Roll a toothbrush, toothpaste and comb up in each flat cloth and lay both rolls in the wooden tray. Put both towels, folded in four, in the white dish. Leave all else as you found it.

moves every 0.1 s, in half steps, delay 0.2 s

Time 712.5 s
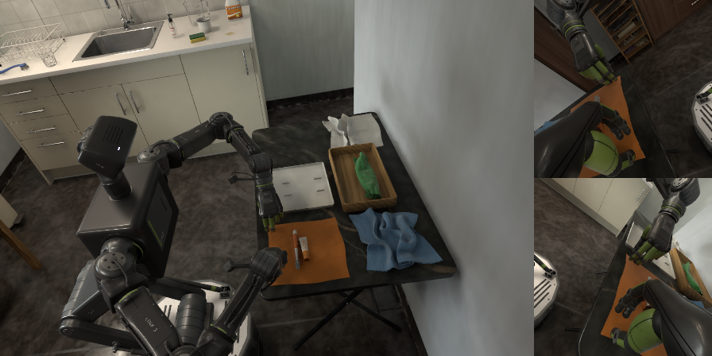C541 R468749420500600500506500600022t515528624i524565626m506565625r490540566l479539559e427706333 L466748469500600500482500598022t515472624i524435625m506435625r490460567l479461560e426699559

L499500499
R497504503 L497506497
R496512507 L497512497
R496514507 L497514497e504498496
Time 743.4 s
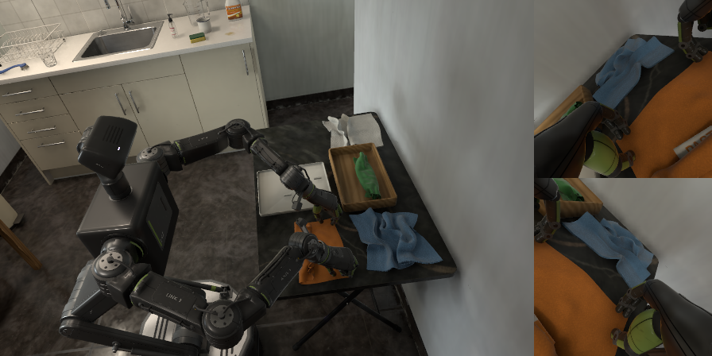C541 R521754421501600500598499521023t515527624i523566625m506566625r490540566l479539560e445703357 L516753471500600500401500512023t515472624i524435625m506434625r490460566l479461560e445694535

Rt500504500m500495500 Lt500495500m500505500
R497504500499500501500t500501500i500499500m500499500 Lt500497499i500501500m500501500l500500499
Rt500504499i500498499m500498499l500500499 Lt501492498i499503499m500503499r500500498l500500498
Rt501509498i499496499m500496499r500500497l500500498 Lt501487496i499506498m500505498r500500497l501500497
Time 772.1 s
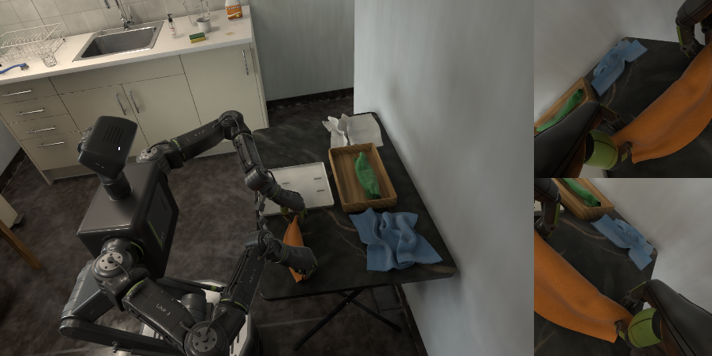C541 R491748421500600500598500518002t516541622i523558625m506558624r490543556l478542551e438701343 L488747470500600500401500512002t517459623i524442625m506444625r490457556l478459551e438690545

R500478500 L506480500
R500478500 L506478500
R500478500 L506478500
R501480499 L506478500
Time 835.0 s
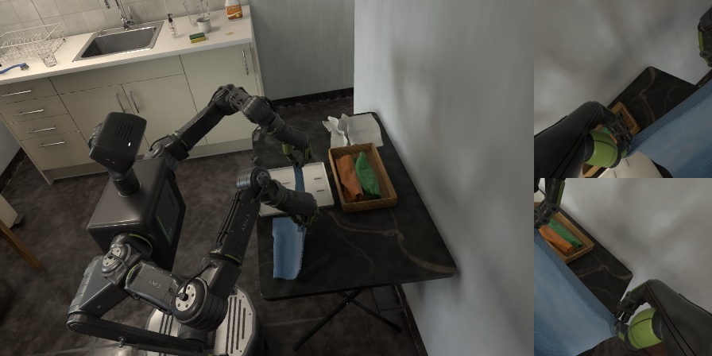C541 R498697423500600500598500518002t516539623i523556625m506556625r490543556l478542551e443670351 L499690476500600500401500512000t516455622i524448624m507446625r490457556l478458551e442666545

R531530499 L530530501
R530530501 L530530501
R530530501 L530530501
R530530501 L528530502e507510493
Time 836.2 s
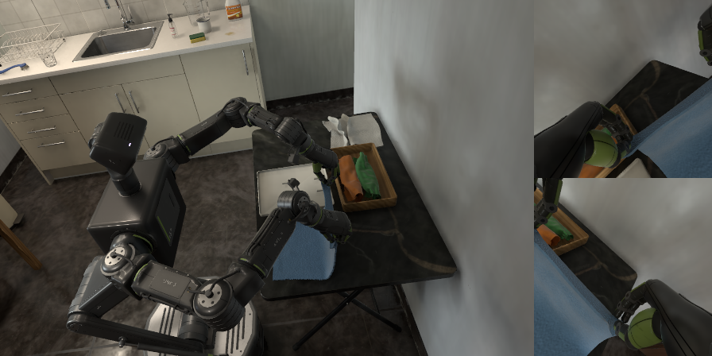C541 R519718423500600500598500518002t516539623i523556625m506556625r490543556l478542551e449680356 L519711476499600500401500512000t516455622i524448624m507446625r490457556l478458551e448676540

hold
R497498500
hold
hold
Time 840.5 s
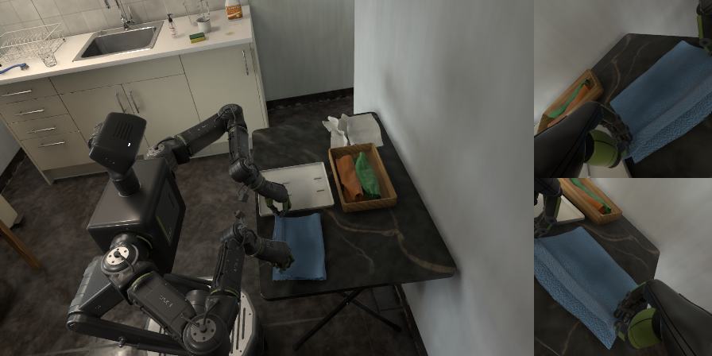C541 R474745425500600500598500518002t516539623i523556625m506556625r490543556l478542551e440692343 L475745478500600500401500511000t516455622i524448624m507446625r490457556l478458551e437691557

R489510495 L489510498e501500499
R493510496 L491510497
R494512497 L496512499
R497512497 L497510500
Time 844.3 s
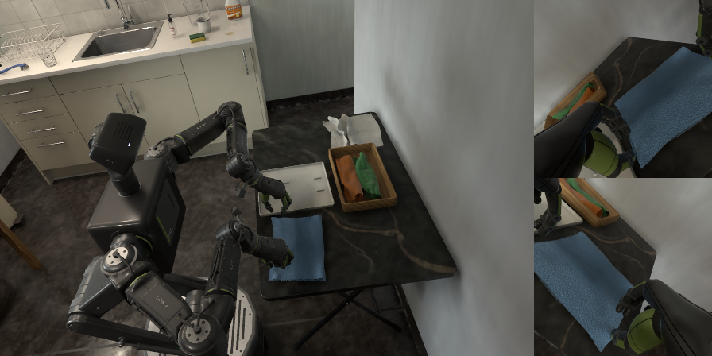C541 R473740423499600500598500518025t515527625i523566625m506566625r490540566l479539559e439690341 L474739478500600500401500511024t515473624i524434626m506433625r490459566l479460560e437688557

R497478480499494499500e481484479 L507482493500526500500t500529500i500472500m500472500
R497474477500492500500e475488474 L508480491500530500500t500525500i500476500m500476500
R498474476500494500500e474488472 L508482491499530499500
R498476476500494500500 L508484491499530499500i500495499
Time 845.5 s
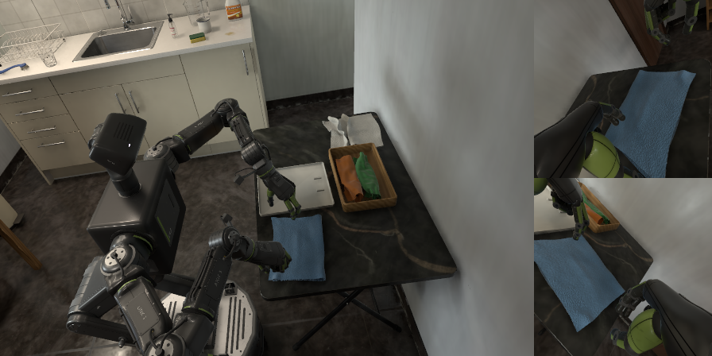C541 R472728411500600500595500532025t515527625i523566625m506566625r490540566l479539559e424685329 L480733470500600500426500568085t515504624i524403625m506403626r490459566l479460560e436686559

R495484482500492500500 L509502479500534500500
R497484483500492500500 L509504476500534500500
R497486483500492500500 L509508476500534500500
R497488483500492500500 L509508473499534499500
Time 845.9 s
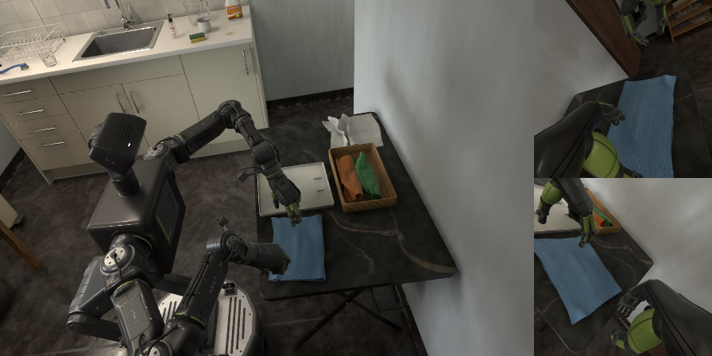C541 R471725407500600500592499538025t515527625i523566625m506566625r490540566l479539559e419684325 L482734465499600500446500584085t515504624i524403625m506403626r490459566l479460560e439687555

R495488485500492500500 L509510470499536499500
L510514469500536500500
R497496497 L512516467500534500500
L512516467500534500500
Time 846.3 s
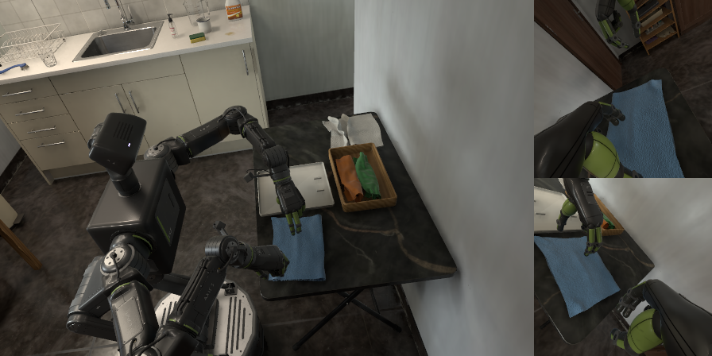C541 R471723404500600501590499543025t515527625i523566625m506566625r490540566l479539559e416685323 L485737459500600500471500596085t515504624i524403625m506403626r490459566l479460560e444691549

L510518466500534500500
L510520463500534497500
L510520466500532497500
L505512480500520500500e516506466
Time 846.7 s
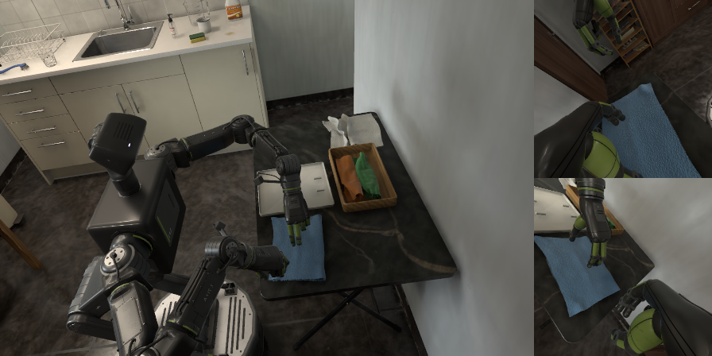C541 R471723403500600500590500543025t515527625i523566625m506566625r490540566l479539559e415685323 L488741451500600500497500600085t515504624i524403625m506403626r490459566l479460560e450695538

hold
L499498501
hold
hold
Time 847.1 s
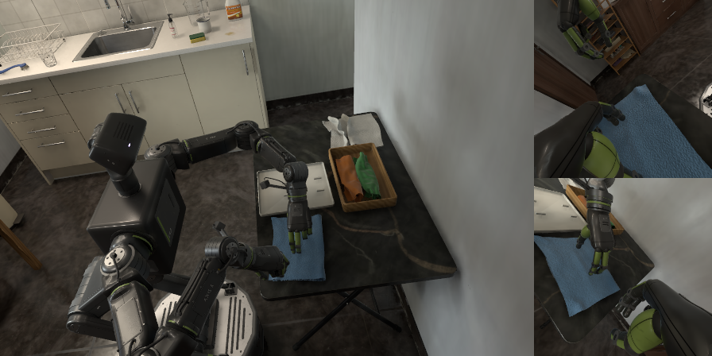C541 R471723403500600501590500543025t515527625i523566625m506566625r490540566l479539559e415684323 L489743448500600500506500600085t515504624i524403625m506403626r490459566l479460560e452696534

hold
L500498503
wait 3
L499514499
L500528497
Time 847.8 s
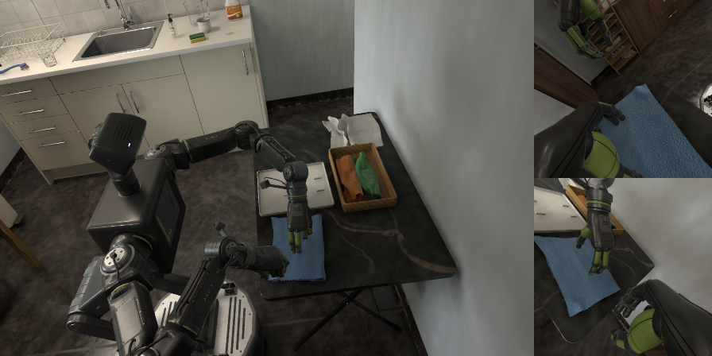C541 R471723403500600501590500543025t515527625i523566625m506566625r490540566l479539559e415684323 L489743448500600500505500600085t515504624i524403625m506403626r490459566l479460560e452696534

L500530497
L499524499
L499520499
L497514500
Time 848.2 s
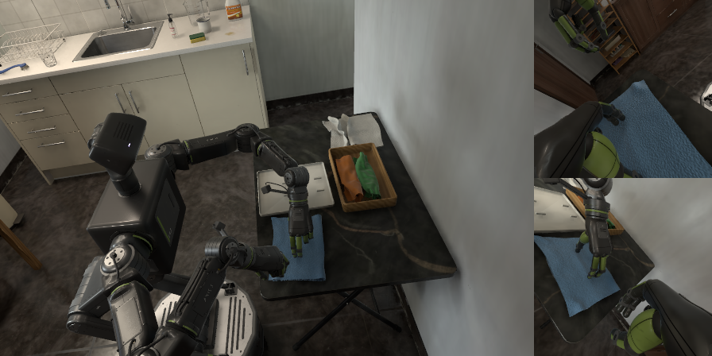C541 R471723403500600501590500543025t515527625i523566625m506566625r490540566l479539559e415685323 L489749447500600500505500600085t515504624i524403625m506403626r490459566l479460560e452700533

L497510500
L499508501
L499504501500502500500
L499504501
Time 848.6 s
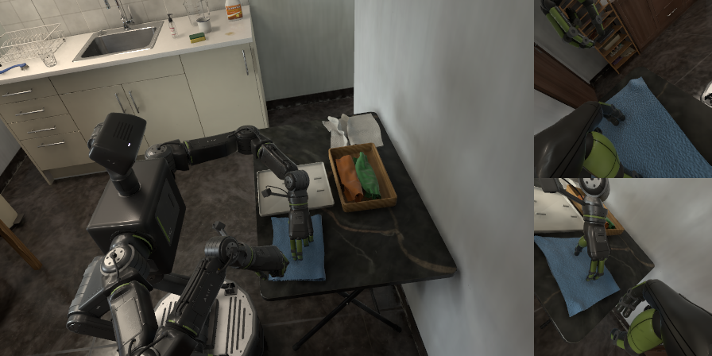C541 R471723403500600500590500543025t515527625i523566625m506566625r490540566l479539559e415684323 L489751447500600500505500600085t515504624i524403625m506404625r490459566l479460560e452701533

Lt501499500
hold
Lt500494500i500505500m500504500
Lt500493501i500504501m500503500
Lt500487501i500507501m500507500r500500497l500500498
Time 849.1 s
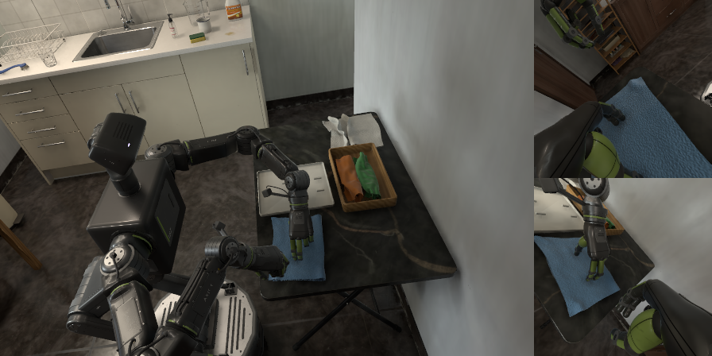C541 R471723403500600500590500543025t515527625i523566625m506566625r490540566l479539559e415685323 L489751447500600499506501600085t515504624i524403625m506404625r490459566l479460560e452701533

Lt500482501i499510501m500510500
Lr500500497l501500497
Lt500488500i499508500m500507500r500500497
Lt501491499i500508500m500506500l501500498
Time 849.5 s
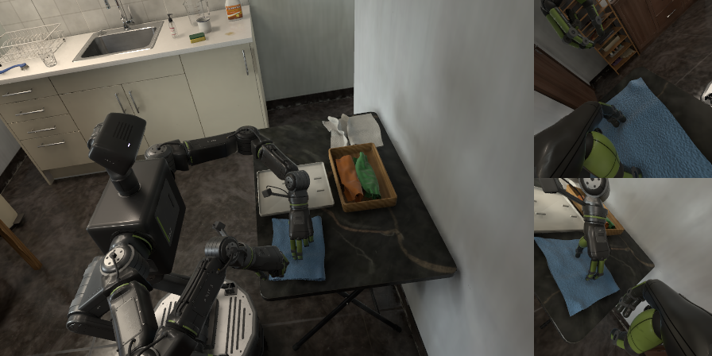C541 R471723403500600501590500543025t515527625i523566625m506566625r490540566l479539559e415685323 L489751447500600499506501600065t515491625i524411626m506411625r490459563l479460558e452701533

Li500507499m500506499r500500497l500500498
Lt500496499i500507499m500506500r500500497l500500498
Li500506499m500505500l500500498
Li500505500r500500498
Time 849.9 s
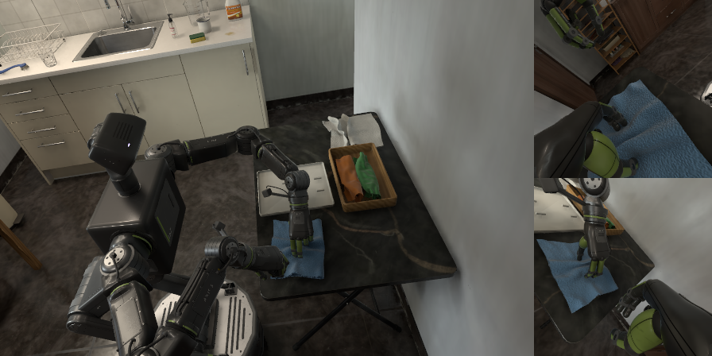C541 R471723403500600501590500543025t515527625i523566625m506566625r490540566l479539559e415685323 L489751447500600499506501600048t516482625i523418626m506418624r490460561l479460555e452701533

Lt500501500i500502500r500500501l501500500
L497504503t500504500i500499500m500498500r500500503l501501502
Lt500506500i500497500m500496501r500500504l500501505
Lt500506500i500496500
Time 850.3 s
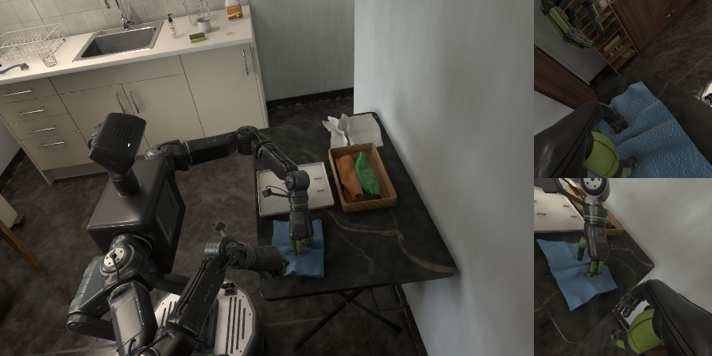C541 R471723403500600501590500543025t515527625i523566625m506566625r490540566l479539559e415685323 L489751447500600500506500600045t515482624i523422625m506422625r490460559l479460554e452701533

Lt500506500m501496501r500500502
Lt500505500r500500502
Li501498500m501496500l500500501
Li501498501m500497501r500500502
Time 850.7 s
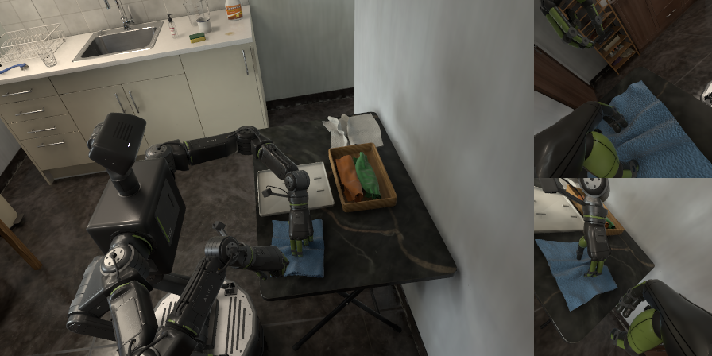C541 R471723403500600500590500543025t515527625i523566625m506566625r490540566l479539559e415685323 L489751447500600500506500600053t515487624i523419625m506419625r490460563l479461558e452701533

hold
Lt500495501i500504501m500503501
Li500504500m500505500
Lt500495500
Lt500498499i500501499m500501499
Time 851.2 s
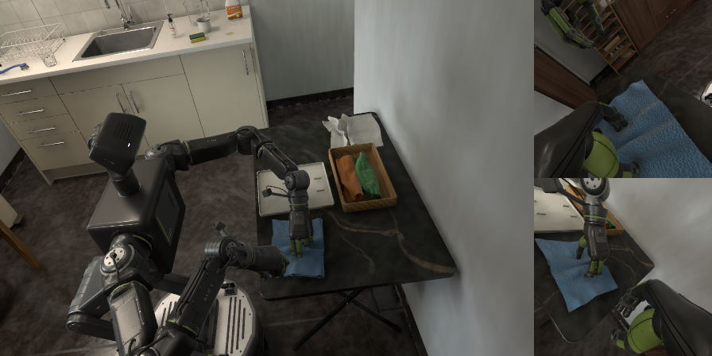C541 R471723403500600501590500543025t515527625i523566625m506566625r490540566l479539559e415685323 L489751447500600499506501600053t515487625i524419626m507420626r491460565l479461559e452701533

Lt500492499i499504499m500504499r500500499l500499499
Lt501486498i499507499m500507499r500500497l501500497
Lt501484498i499508499m500508499l501499497
Lt501486498i499508499m500507499r500500497
Lt500494499i500506500r500500497l501499498
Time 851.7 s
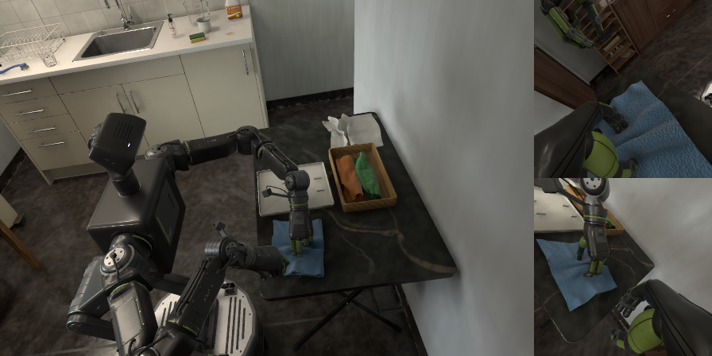C541 R471723403500600501590500543025t515527625i523566625m506566625r490540566l479539559e415685323 L489751447500600500506500600039t515479624i523424625m506425624r491460564l479461557e452701533

Lt500500501i500503500m500503500l500500498
Lt500502501i500502501m500501501r499500497l500500498
Lt500503501m500501501r499499498l500500498
Ll500499499
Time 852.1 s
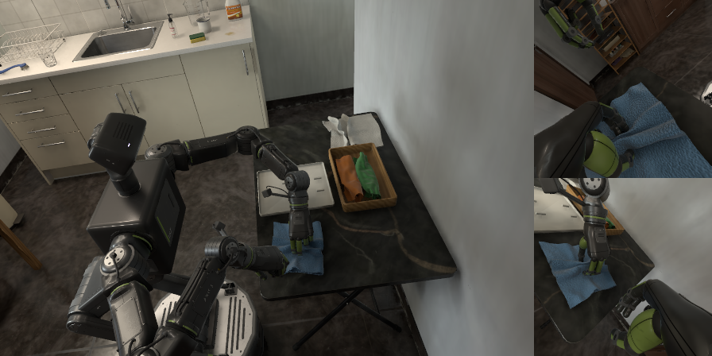C541 R471723403500600501590500543025t515527625i523566625m506566625r490540566l479539559e415684323 L489752447500600500506500600027t515472623i523429625m506430624r491460560l479460555e452701533

Lr500499501l500499500
Lt500504501i500499500m500498501l500500502
Lt500509501i501494500m500494501r500502503l500500503
Lt500512501i501492500m500491501r500502504l500500503
Lt500511500i500491500m500490500l500500503
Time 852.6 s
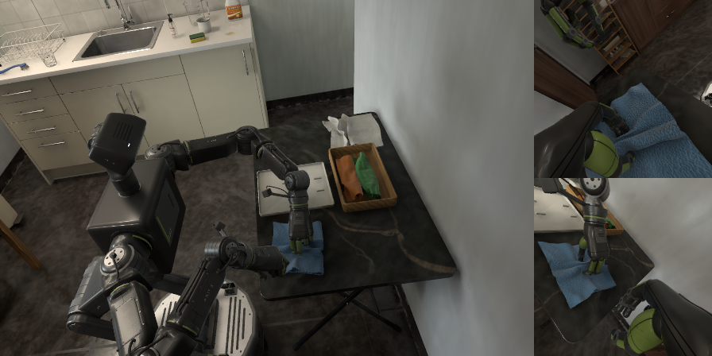C541 R471723403500600501590500543025t515527625i523566625m506566625r490540566l479539559e415684323 L489751447500600500506500600031t515475624i523429625m506429625r490459561l478460555e452701533

Lt500509500i500493500m500492500
Lt500507500i500495500m500493500r500500502
Lm500495501l500501501
Lr500499501
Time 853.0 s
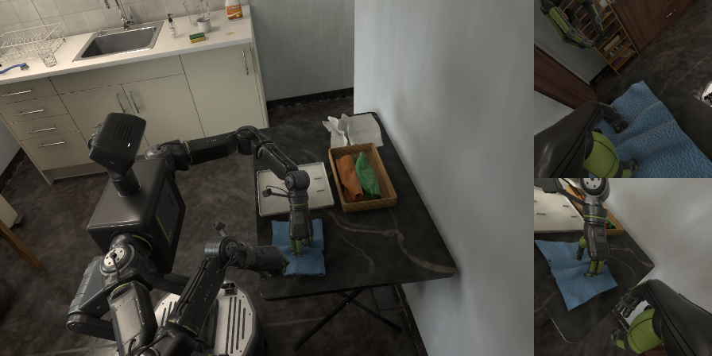C541 R471723403500600501590500543025t515527625i523566625m506566625r490540566l479539559e415685323 L489751447500600500506500600051t515486624i524420625m506420625r490461564l478460558e452701533

Lr500499501
Lt500501500i500498500m500497500l501500501
Ll501500501
Lt500502500i500497500m500496500
Lt500504500i500496500
Lm500496500
Lt500504500i500497500m500497501
Lt500504500i500497500m500497501
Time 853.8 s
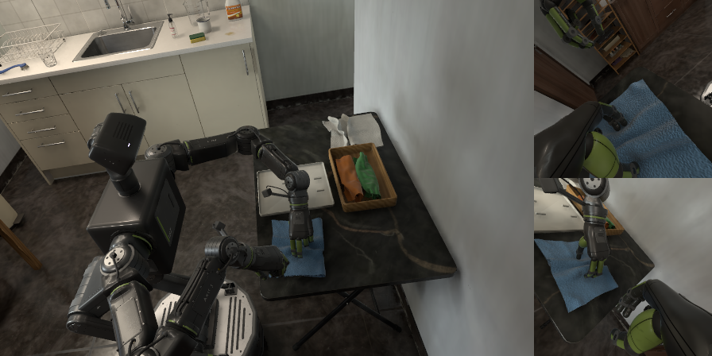C541 R471723403500600500590500543025t515527625i523566625m506566625r490540566l479539559e415685323 L489751447500600500506500600060t515490624i524415625m506415624r490460566l479461560e452701533

hold
Li500498501m500497501
hold
Lt500507501i500494501m500492501
Lt500509500i500491500m500490500
Lt501509500i500491499m500490500
Lt501506499m500493500
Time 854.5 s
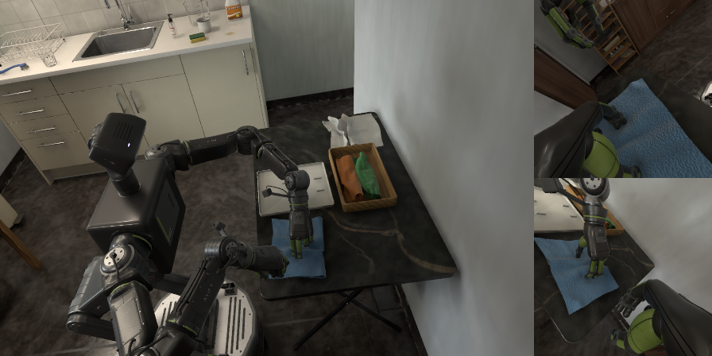C541 R471723403500600500590500543025t515527625i523566625m506566625r490540566l479539559e415685323 L489751447500600499506501600074t515498625i524409626m506409626r490460566l479461560e452701533

Lt500498500i500499500m500502500
Lt500489501i500505501m500508500r500499498l500500498
Lt500482501i499508501m500511500r500500497
Lt501483501i499508501m500511500l501500497
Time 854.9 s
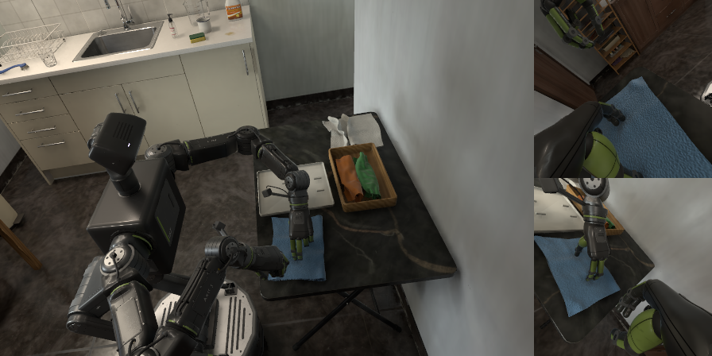C541 R471723403500600500590500543025t515527625i523566625m506566625r490540566l479539559e415685323 L489751447500600499506501600079t515500624i524405626m506406625r490460565l479461559e452701533

Lt501489500i500506500r500500497
L497504503t500495499i500504499r500500497l501499498
Lt500499499l500500498
Lt500504500i500499500m500498500r499500500l500500499
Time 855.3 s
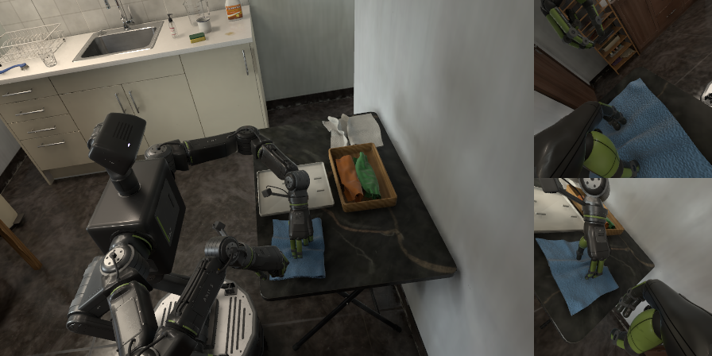C541 R471723403500600501590500543025t515527625i523566625m506566625r490540566l479539559e415685323 L489751447500600500506500600056t515486625i523413625m506416625r490460561l479460555e452701533

Lt500512500i500493500m500491500r500500502l500500502
Lt500517500i500490500m500487500r500500504l500501503
Lt500517499i500490499m500487500r500499503
Lt500513499i500492500m500490500r500500502l500501502
Lt500509499m500493500r500500502l500500502
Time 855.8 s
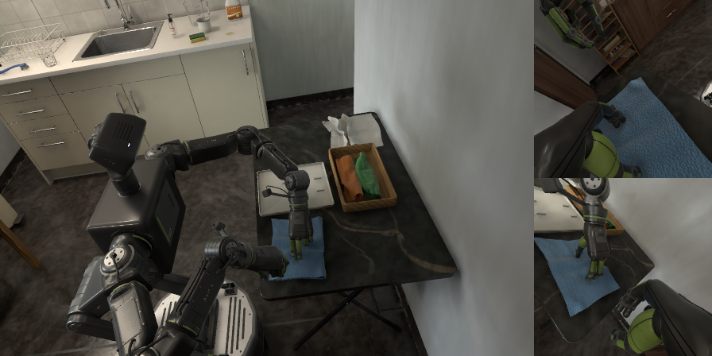C541 R471723403500600500590500543025t515527625i523566625m506566625r490540566l479539559e415685323 L489751447500600500506500600081t515500625i523404625m506406625r490460564l479461558e452701533

Lt500506499m500494500
hold
Lt500496501i500499500m500502501
Lt500488502i500504500m500507500r500499498l500500498
Lt500482502i500507501m500510500r500500497l501500497
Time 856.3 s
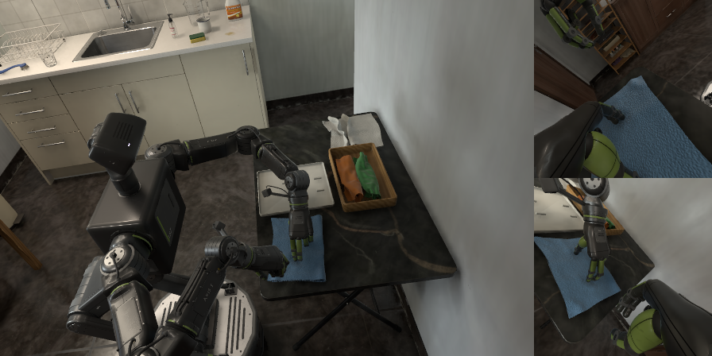C541 R471723403500600500590500543025t515527625i523566625m506566625r490540566l479539559e415685323 L489751447500600499506501600093t515508624i523401626m506400625r490460566l478461560e452701533

Lt500483502i500507501m500510500
Li500505501r500500497l501499497
Lt501496500i500503500m500503500r500500497
Lt501501499i500500499m500501500l501500498
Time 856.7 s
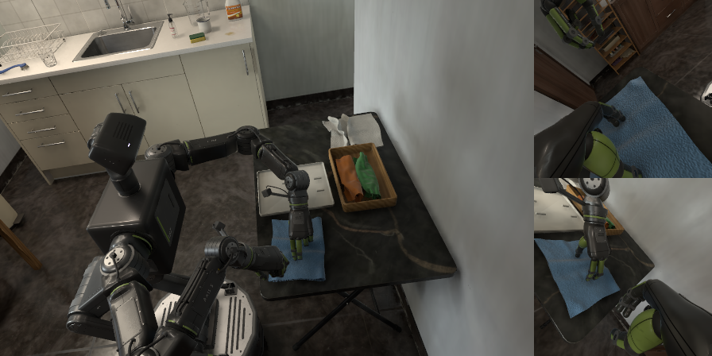C541 R471723403500600501590500543025t515527625i523566625m506566625r490540566l479539559e415684323 L489751447500600499506501600071t515494626i523406627m506409625r490460563l479461557e452701533

Lt500504499m500499500r500500497l500500498
Lr500499498l500499498
Li500501500m500501500r500499499l500499499
Lt500505500i500498501m500497501r500500501l500500501
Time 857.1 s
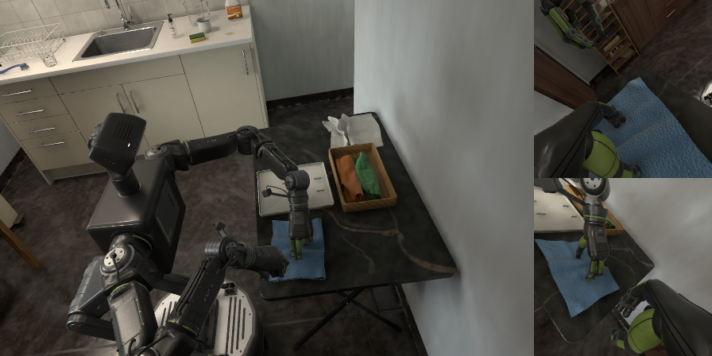C541 R471723403500600501590500543025t515527625i523566625m506566625r490540566l479539559e415685323 L489751447500600500506500600072t515495625i523407626m506410625r491459559l479459553e452701533

Lt500510499i500494500m500491500r499500504l500501504
Lt500513498i500492499m500488500l500501503
Lt501512499i500492499m500489500r500500502
Lt501509498i500493499m500491500r500500502l500500502
Lt501506499i500495499m500494500r500500502
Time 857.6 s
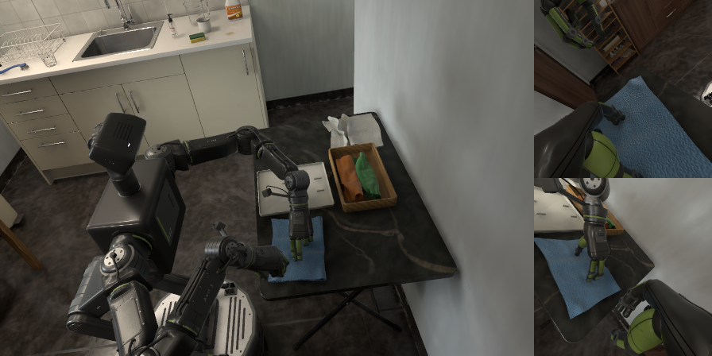C541 R471723403500600500590500543025t515527625i523566625m506566625r490540566l479539559e415685323 L489751447500600500506500600092t515507624i523399625m506400625r490459563l478461557e452701533

Lm500495500r500500502
Lr500500502l500500501
hold
Lt500501500m500498500l501500501
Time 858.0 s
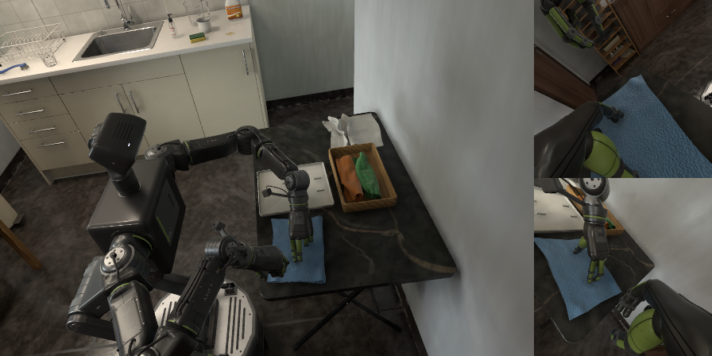C541 R471723403500600500590500543025t515527625i523566625m506566625r490540566l479539559e415685323 L489751447500600499506501600096t515511623i523395625m507396625r490460565l478461558e452701533

L499502501t500492502i500505501m500504500r500500499l501500500
Lt500488503i500507502m500506500r500500497l501500497
Lt500485503i500508502m500508500
Lt500491502r500500497
L497502503t500497501i500503501m500503501r500500497l500500498
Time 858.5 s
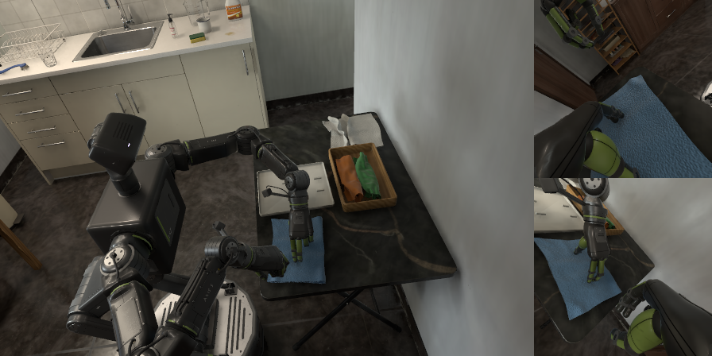C541 R471723403500600501590500543025t515527625i523566625m506566625r490540566l479539559e415684323 L489751447500600499506501600091t515505625i524399626m507399625r490460564l479461557e452701533

Lt500501500i500501500l500500498
R499498504500498500500t500495500i500506500m500506500 L497502503t500503499i500499499m500499500r500499498l500499498
R499502516500488500500t500489500i500511500m500511500 L497492503t500503499l500499500
R499506527500476500500 L497480503r500499501l500500501
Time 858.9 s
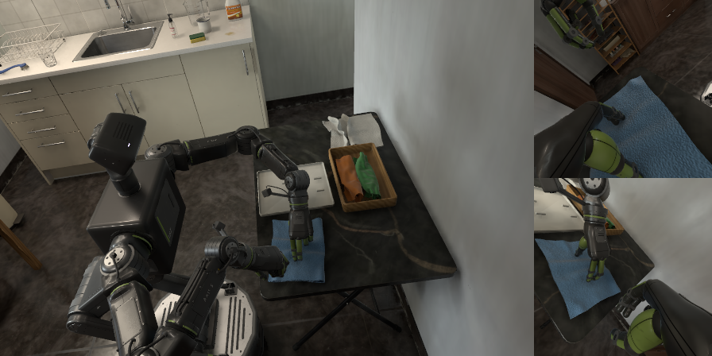C541 R471723403500600501590500543025t515527625i523566625m506567625r490540566l479539559e415685323 L489751447500600500506500600085t515502626i524401626m507402626r490460561l479460555e452701533

R498510534500470500500 L499474501i500501500r500500502l500501502
R498510540499470499500 L501474501t500499500m500501500r500500503l501501502
R499512545499468499500 L510474501t500493501i500504501m500504500r500500501
R497514550500464500500 L520476502t500492499i500510500m500510500r500501504l500500504
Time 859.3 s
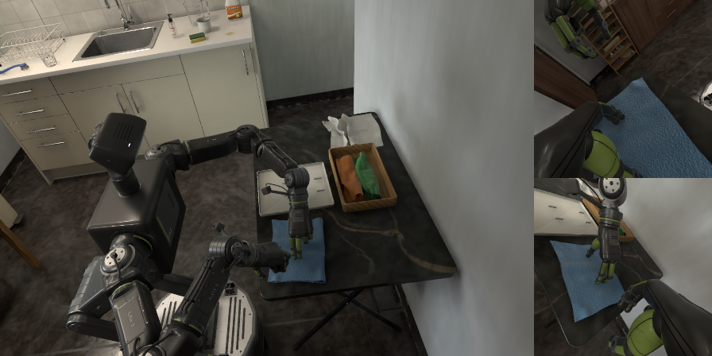C541 R471725409500600500581500558046t515516625i523577625m506577626r490540566l479539559e420685326 L489748447500600500506500600088t515504625i524401625m506402625r490459562l478460556e452699533

R500516552500464500500e536500526 L527482503t500492499i500511500m500512500e507486484
R502516557500464500500 L530486503t500494499i500509499m500512500
R500516558500464500500 L527492503t500490500i500510500m500512500
R499518554500464500500 L521496504t500489500i500510500m500505500
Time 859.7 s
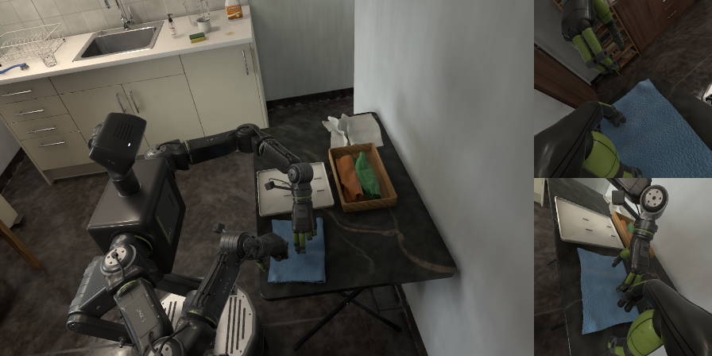C541 R471729420500600500563500578046t515516625i523577625m506577626r490540566l479539559e428686331 L494743447500600500506500600068t515495625i523412626m506412625r490460566l478461560e454697530

R500518550501470499500 L519498504i500505500m500505500
R500518544501478499500 L516498501t500497500i500504500
R498510526500488500500 Lt500501500i500501500m500501500
L501498501t501494499i500505499m500504499r500499499l501500499
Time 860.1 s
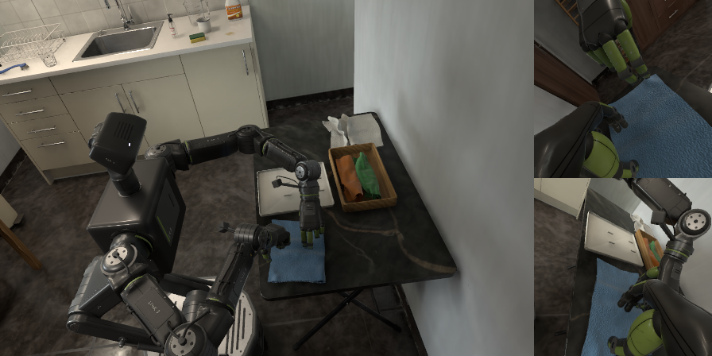C541 R472733431500600500542500591046t515516625i523577625m506577626r490540566l479539559e436689338 L499743448500600500506500600049t515484625i523421626m506421625r490460566l478461560e455697527

Lt500498500i500501500m500502500r500499500l501500500
Lt500499500m500501500
R499498501 Lr500500501
R499508518500492500500 L504498498m500499500
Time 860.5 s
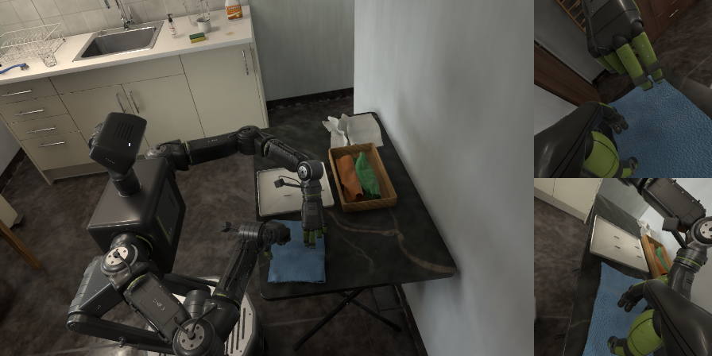C541 R472734433500600500539500592046t515516625i523577625m506577626r490540566l479539559e437689339 L500743448500600500506500600043t515482624i523424625m506424625r490459566l479461560e455697527

R501518540500484500500 L510500498500502500500t500501500
R501524548500480500500 L511502497
R500524547500480500500 L511502497500502500500
R498524540500480500500 L510502495
